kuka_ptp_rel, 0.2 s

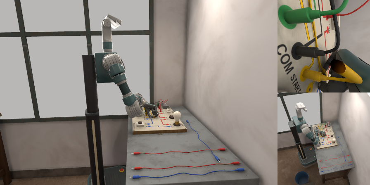R joints 19 20 -72 106 -29 -110 44, 389 -86 827, 2 -69 -72, 100 3 0, 1, tips 17 35 105, 18 59 107, 7 44 71, -9 40 63, -21 39 57. Torso joints 789. Base. Camera -75 -1246 1323, 27 94 -22, 96 -28 -2

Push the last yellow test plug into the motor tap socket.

PTP_REL {A1 0.04, A2 0.01, A3 0.02, A4 0.27, A5 -0.01, A6 -0.24, A7 -0.16}
GRIP(0.0)
SET_thumb({thumb_x 0.9, thumb_y 6.6, thumb_z -3.7})
SET_index({index_x 0.9, index_y -5.7, index_z -3.1})
SET_middle({middle_x 0.1, middle_y 0.1, middle_z -2.8})
SET_ring({ring_x 0.0, ring_y 0.0, ring_z -1.8})
SET_little({little_x 0.5, little_y 0.5, little_z -1.4})
